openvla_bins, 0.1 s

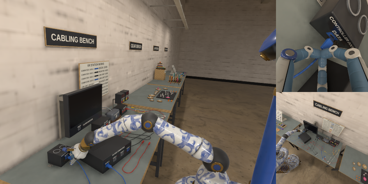R -390 401 1019, -58 62 53, 17 -54 82, 0, tips 0 -9 136, 7 1 134, -5 4 137. Base. Camera 702, 6 -97 -24

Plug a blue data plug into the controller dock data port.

127 128 129 128 128 128 55 128 128 128 128 128 128 128 128 128 128 128 128
